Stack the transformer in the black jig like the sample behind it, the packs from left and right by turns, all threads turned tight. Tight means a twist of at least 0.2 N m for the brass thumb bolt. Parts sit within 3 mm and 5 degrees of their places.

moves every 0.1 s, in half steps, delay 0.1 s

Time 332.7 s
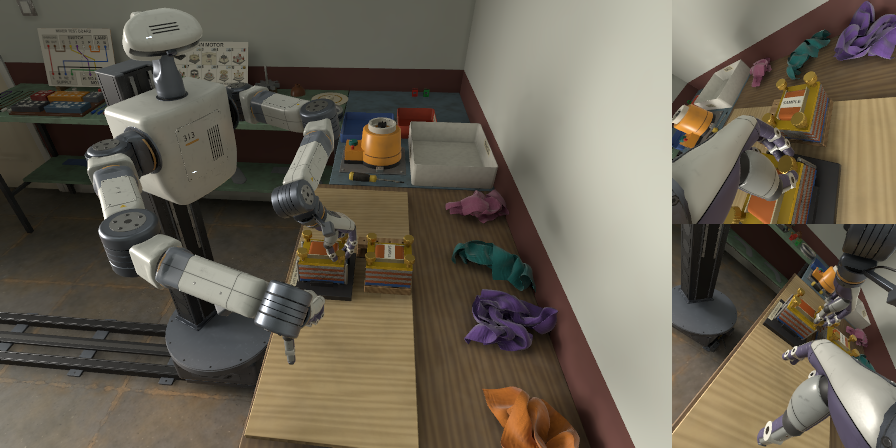C538 R480664374500600500511500599096t515490623i524603625m506605625r490540566l479539560e410614386 L502666434501600499412500452018t516470624i524438626m506436625r490460564l479461558e491608504

L500500500500614500500t502471488i498517493r500500497e557504592
L502500501500614500500i497516494r500500497l500500498
L502500501500616500500m499513494r500500497l500500498e544504597
L502500501500612500500l500500498
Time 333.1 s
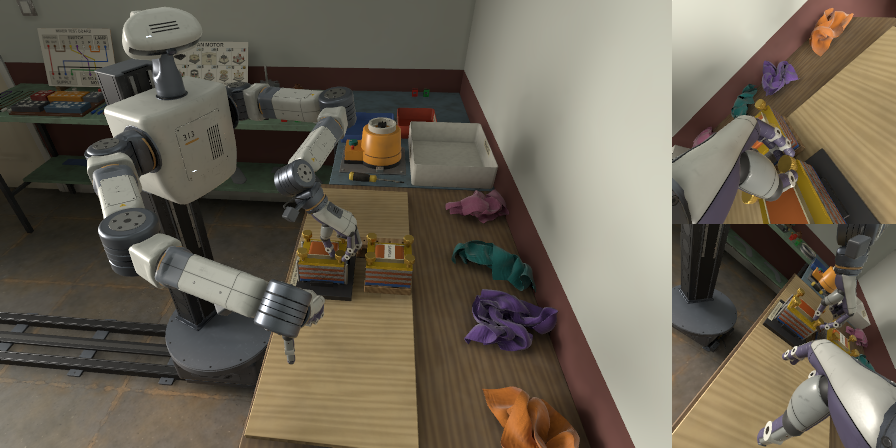C538 R480664374500600500511500599096t515490623i524603625m506605625r490540566l479539560e410614386 L501666434500600500405500531017t515470624i525439625m507436625r490460561l479460555e502608522

L502500501500608500500r500499497l500499498
L503500499499602502500
L504500500499594502500e512516545
L504500500497584501500r500499499l500499499
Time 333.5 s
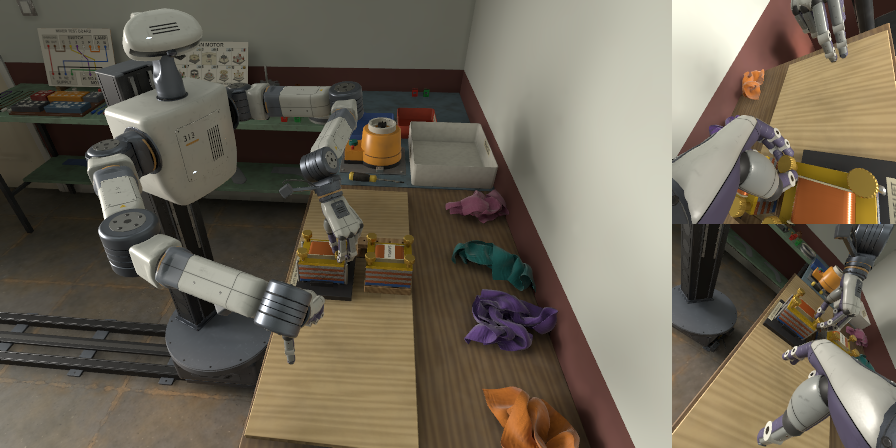C538 R480664374500600500511500599096t515490623i524603625m506605625r490540566l479539560e410614386 L501666435500600500461500592017t515469624i523439625m506436624r490459557l479460552e508611539

L503500497498582499500
L503500497500580500500
L503500497499582502500r499499499l500499499
L503500497499586502500
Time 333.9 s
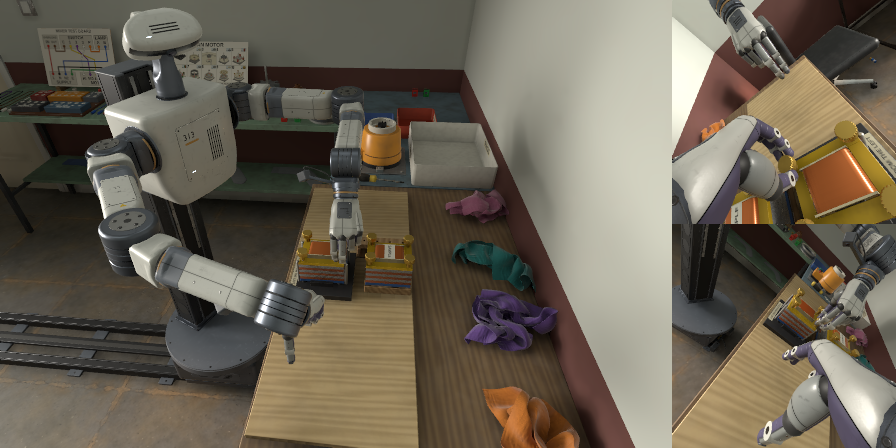C538 R480664374500600500511500599096t515490623i524603625m506605625r490540566l479539560e410614386 L501666435501600500512500599017t516470624i523439626m506437624r490459557l478459552e509615540

L503500497500594500500
L502500495502602501500
L502500495502608501500
L502500496501594503500t500479493i499512496m500509497r500499500
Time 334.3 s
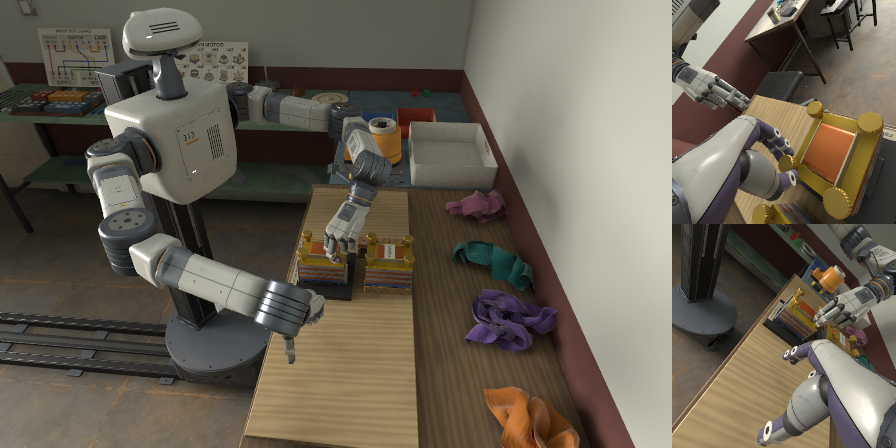C538 R480664374500600500511500599096t515490623i524603625m506605625r490540566l479539560e410614386 L502666435501600500570500572017t517470624i523438626m506437624r490458556l478458551e505623529

L500500496501516503500t499494498i500504499m500502499r500499500
L500500496502436501500t499501500i500499500m500498500r500501500e529500562
L500500500500396500500t499503500i499496500m500496500r500501500
L501500498499390502500t499504500i499493500m500494500e536472595
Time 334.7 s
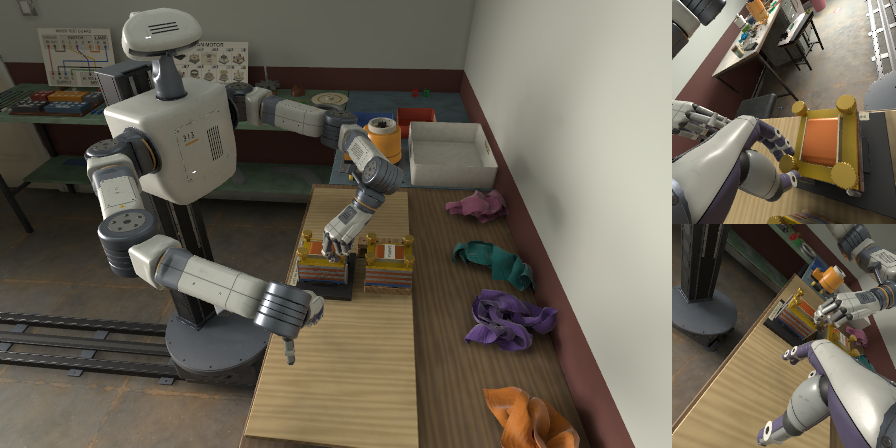C538 R480664374500600500511500599096t515490623i524603625m506605625r490540566l479539560e410614386 L502666435501600500581499558020t517472624i524438626m506436624r490458556l478458551e503623524

L499500497499400502500t499507500i499491499m500491500r500501502l500501501
L498500499499412502500t499505500m500496501r500501506l501502505
L498498499497416501500t499503500i500497500r500501505l501503505e506446529
L499500502499418502500l501502506e502456514
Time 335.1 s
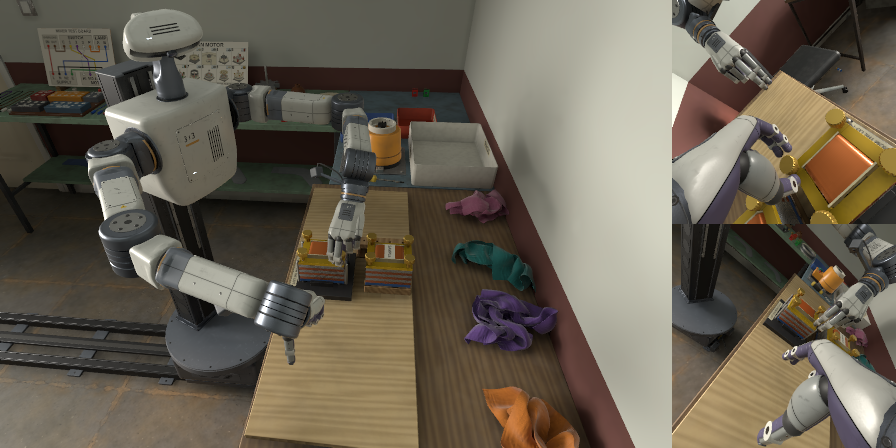C538 R480664374500600500511500599096t515490623i524603625m506605625r490540566l479539560e410615386 L502666434500600500517500599035t516478624i523428625m506428625r490460560l478460554e509614540

L500500500499420502500r500500502l500500503e499482497
L501502498500416500500r500500502l500500503
L501500498500408500500r500500502
L501498498500400500500r500500502
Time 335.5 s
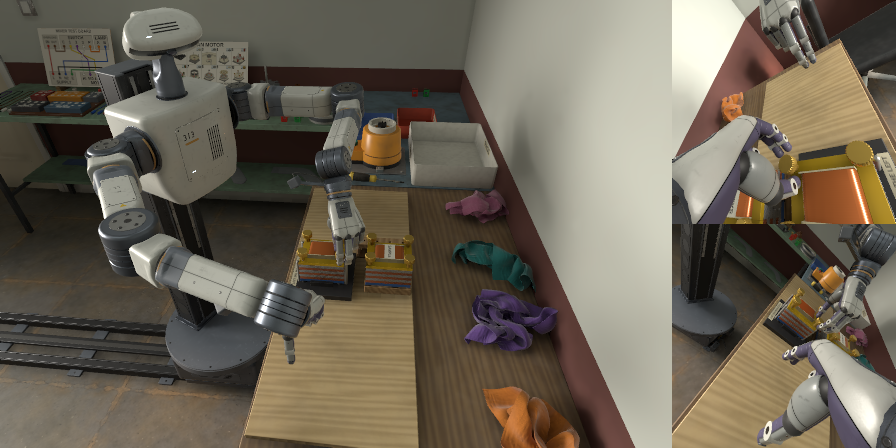C538 R480664374500600500511500599096t515490623i524603625m506605625r490540566l479539560e410614386 L502666435500600500466500594035t515478624i523428626m506429625r490460563l478461558e508611540

L501500498500394500500r500500502l501500501
L499500497500388500500r500500502e467488413
L501500498500384500500
L500498500503384499500r500500501
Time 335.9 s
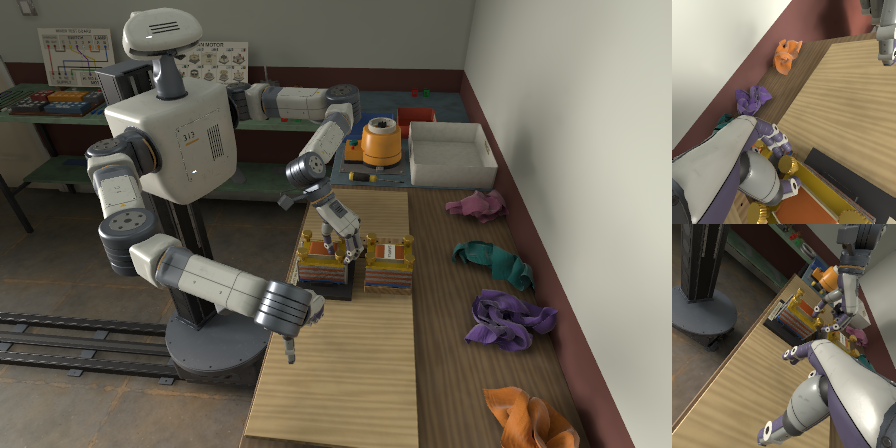C538 R480664374500600500511500599096t515490623i524603625m506605625r490540566l479539560e410615386 L502666435499600499412500547035t515478624i523428626m506429625r490460565l479461559e504609527

L498500499502384501500e447516403
L497502501502386501500
L500500500502386501500e439520417
L497502501502394501500t500495500i500506500m500505500e437506425
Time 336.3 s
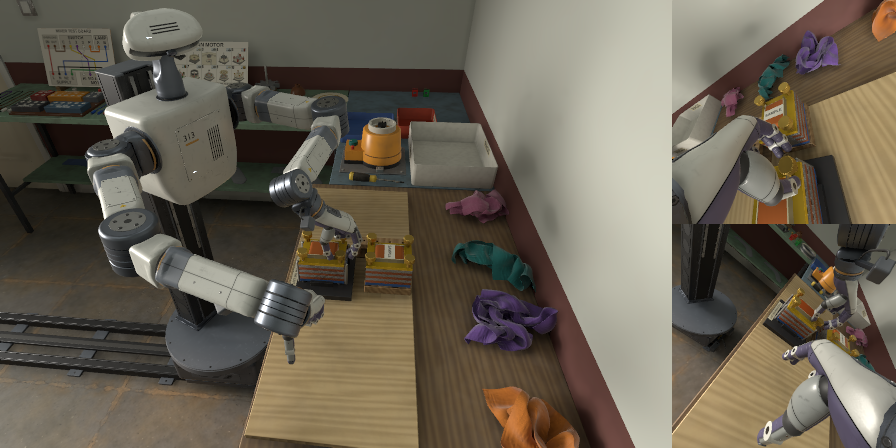C538 R480664374500600500511500599096t515490623i524603625m506605625r490540566l479539560e410614386 L502666434501600499405500468035t515478624i523428626m506429625r490460566l479461560e495611508

L498500499502430501500
L500498500500470500500i500506500m500505500e481494480
L501498503500492500500t499496500i500506500m500505500
L499500502t499496500i500506500m500506500
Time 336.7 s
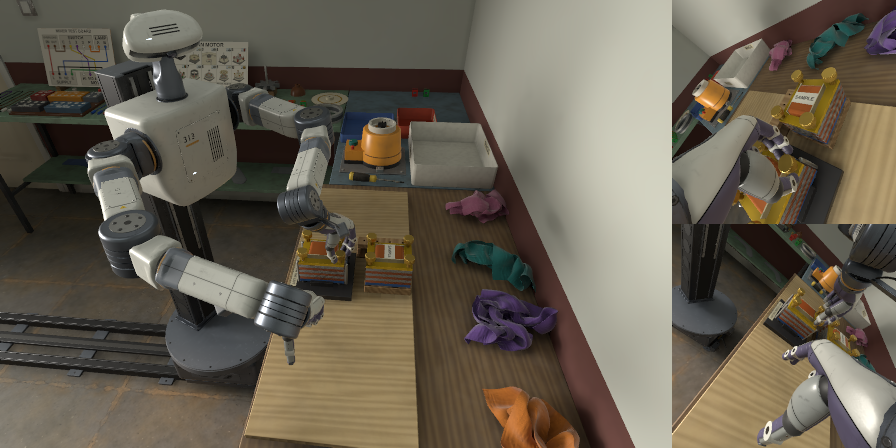C538 R480664374500600500511500599096t515490623i524603625m506605625r490540566l479539560e410615386 L502666434500600500434500425025t516474624i523434626m506433626r490460566l479461560e486612497

Li500506500m500506500
Lt500499499i500502499m500501499
L499502497500512500500t501487496i499508497m500506496r500500499l500500499
L499502497500550500500t502476492i498513495m500512494r500500497l500500497
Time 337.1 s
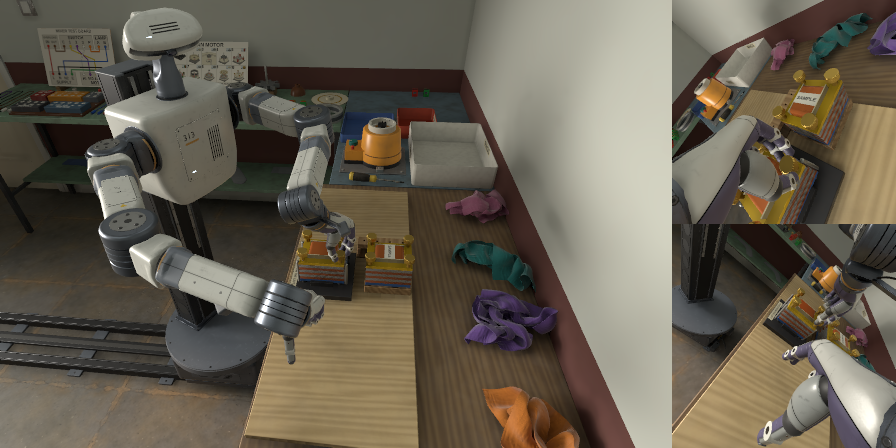C538 R480664374500600500511500599096t515490623i524603625m506605625r490540566l479539560e410614386 L502666435501600500434500425021t515472624i524437626m506436626r490460566l479461560e486611498

L501502498500590500500t503470489i497516494m499515493
L500500500499612502500t503472489i497516494r500500497l501500497
L500500500499614502500m499516493r500500497l501499498
L500502500500616500500t503472489i497516494l501499498
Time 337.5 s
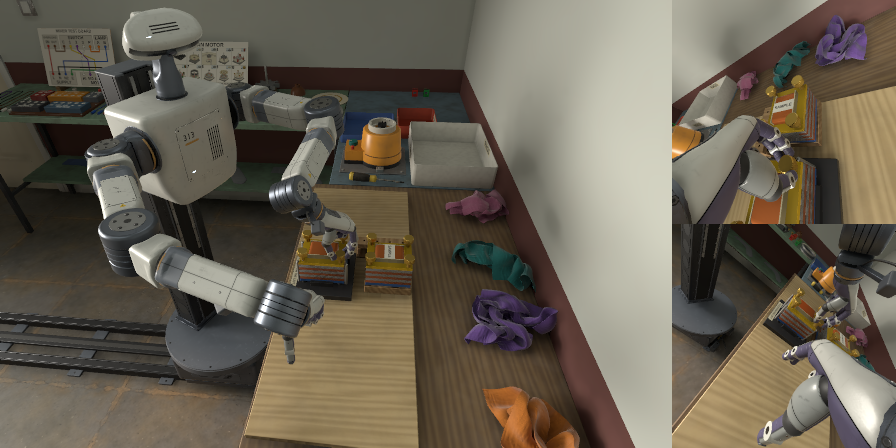C538 R480664374500600500511500599096t515490623i524603625m506605625r490540566l479539560e410614386 L502666434500600500402500478017t515470624i524438625m505437625r490460562l479461556e497608512

L500500500500616500500r500500497l500500498
L500500500500614500500l500500498
L500502500500612500500r500499497l500500498
L500502500500608500500e528514579
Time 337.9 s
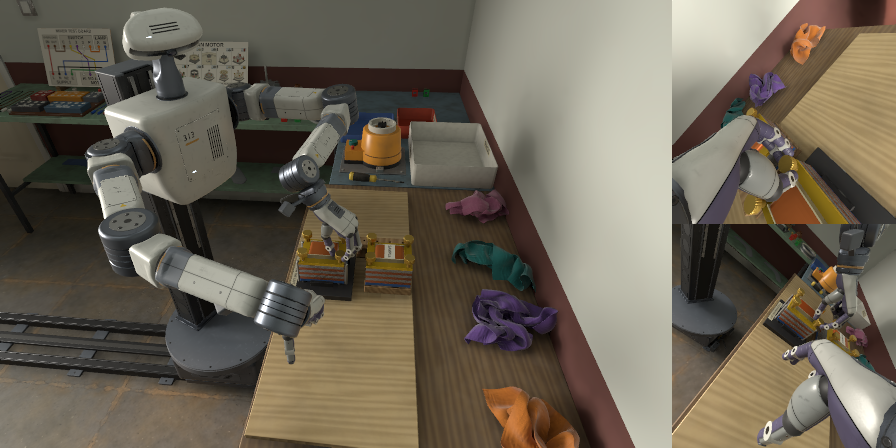C538 R480664374500600500511500599096t515490623i524603625m506605625r490540566l479539560e410614386 L502666434500600500412500548017t516470624i523439625m505438625r490460560l479460554e504608526

L502502501499600502500r500499498l500499498
L503500499499594502500
L503500499497588501500
L503500499497584501500r500499499l500499499
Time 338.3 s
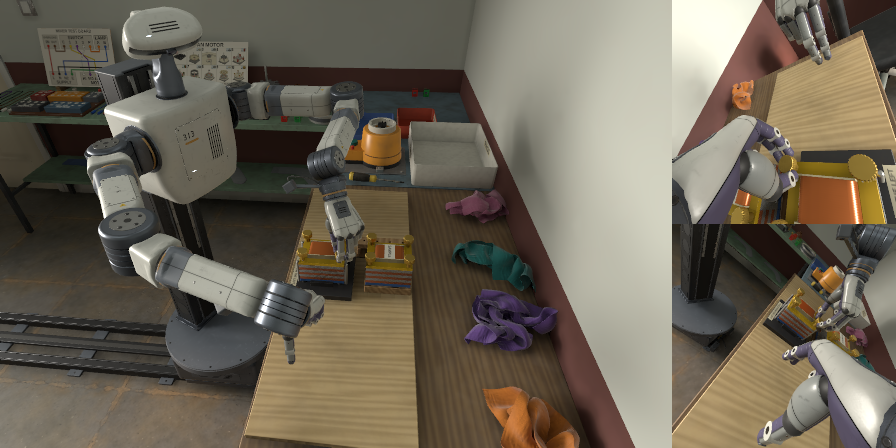C538 R480664374500600500511500599096t515490623i524603625m506605625r490540566l479539560e410614386 L501666435500600500467500594017t516470624i523438625m505438625r490459557l478459552e508611539

L501500498500582500500
L501500498500580500500
L501500498500584500500t501471488m500514494r499499499
L501502498501592503500
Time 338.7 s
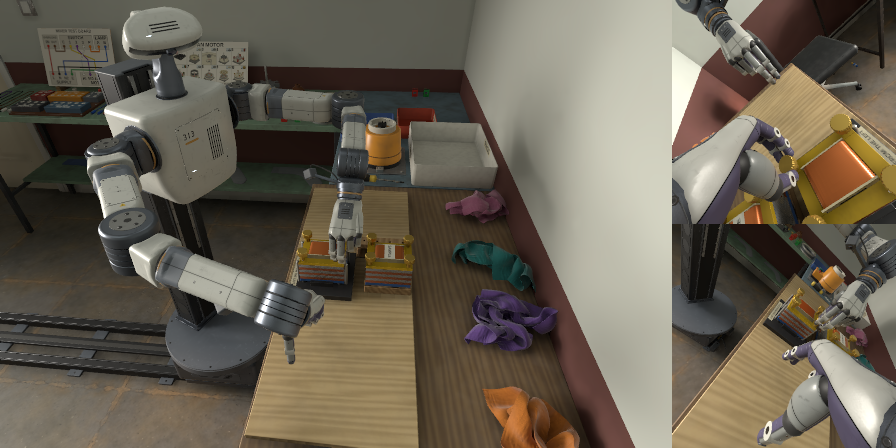C538 R480664374500600500511500599096t515490623i524603625m506605625r490540566l479539560e410614386 L502666435501600500525500597017t517470624i523438625m505438625r490458556l478458551e508618539

L502502496502602501500
L502502496502610501500
L501500498501600503500t500478492i498512496m500510495
L499500497501524503500t499493498i499504499m500504499
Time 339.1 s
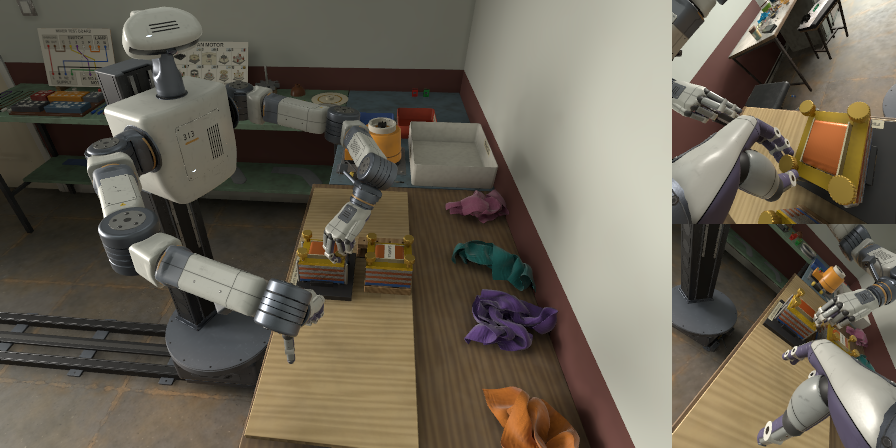C538 R480664374500600500511500599096t515490623i524603625m506605625r490540566l479539560e410614386 L502666435501600500581499558017t517470624i524438625m505438625r490458556l478458551e503623524

L499502497502444501500t500501500i500499500m500499500e527498556
L500502500500398500500t499503500i500497500m500496500
L501500498499390502500t499504500i500495500m500494500e536480595
L499500497499398502500t499508500i499492500m500491500r500500503l501502504e524464577
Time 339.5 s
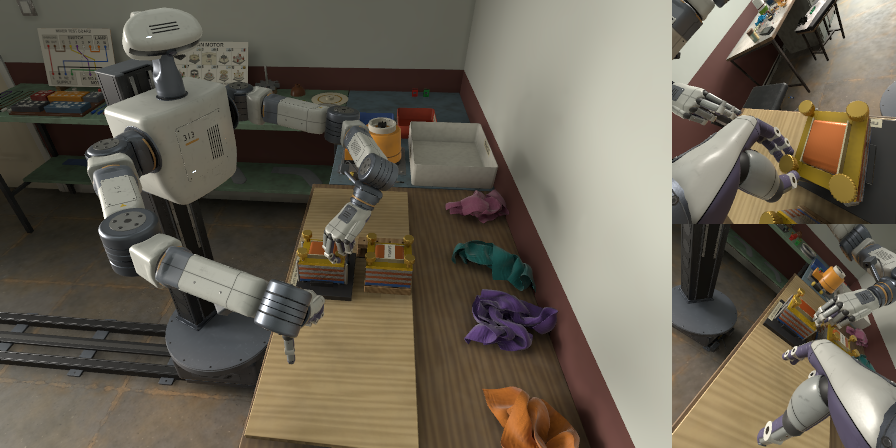C538 R480664374500600500511500599096t515490623i524603625m506605625r490540566l479539560e410614386 L502666435501600500563500578022t517472624i524435626m505435625r490458556l478458551e507622533

L498500499499410502500t499505500i499492499m501493500r500501503l500501503
L497500501499416502500i500496500m501496500r500502507l501502506e507446532
L499500502499420502500t499500500m501500500r500501504
L498500499499418502500r500500504l500500503e499476502
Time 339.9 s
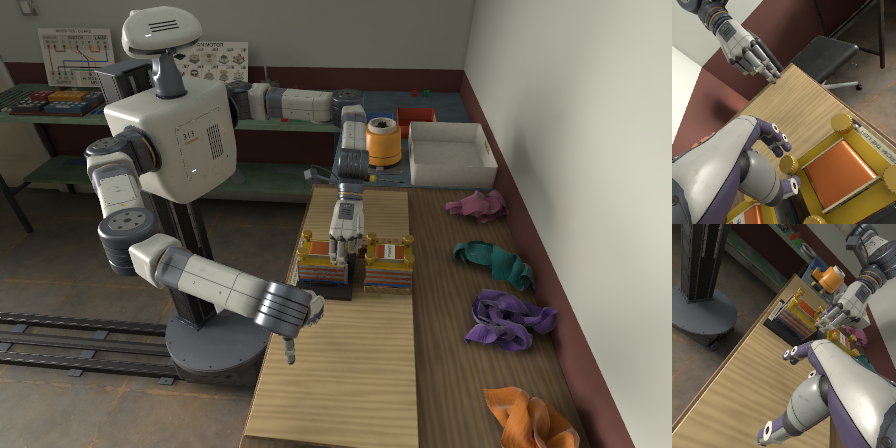C538 R480664374500600500511500599096t515490623i524603625m506605625r490540566l479539560e410614386 L502666435500600500511500599035t516478624i523428625m506428625r490459559l478460554e509614540

L499500497499416502500i500501500r500500502l500500502
L501500498500408500500r500500502
L501498498500402500500r500500502
L499500497500394500500r500500502l501500501
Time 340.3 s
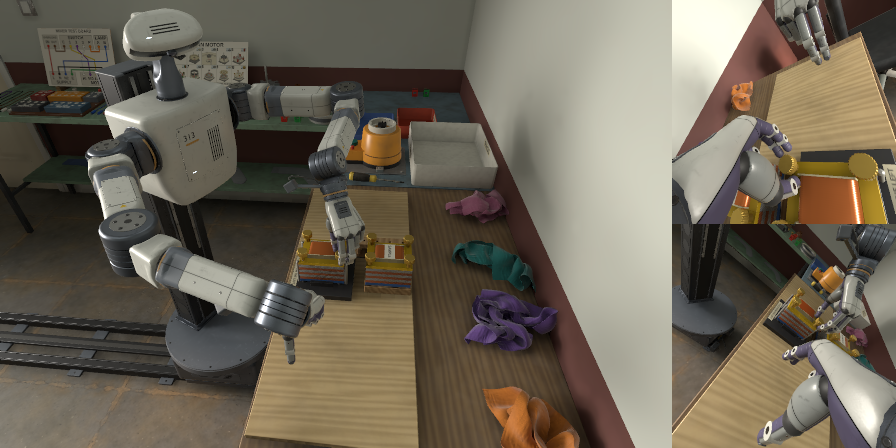C538 R480664374500600500511500599096t515490623i524603625m506605625r490540566l479539560e410615386 L502666435500600499445500583034t515478624i524429626m506429625r490459564l478461558e507609535

L501500498502390501500
L501500498502386501500r500501501e460494405
L500502500502384501500
L500500500503386499500
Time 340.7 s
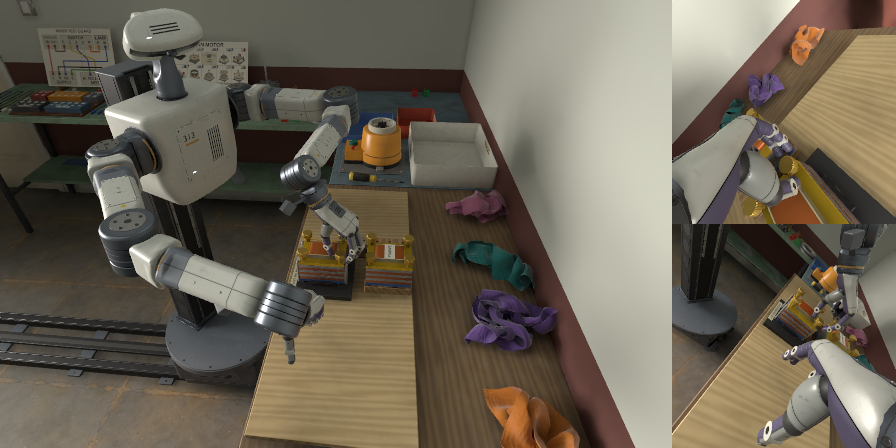C538 R480664374500600500511500599096t515490623i524603625m506605625r490540566l479539560e410615386 L502666434500600499402500521034t515478624i524429626m506429625r490460566l479461559e500609518

L497502501502384501500
L497502501502384501500e438524410
L497502501502392501500t500496500i500505500m500505500e437510421
L497500501502428501500e455492453
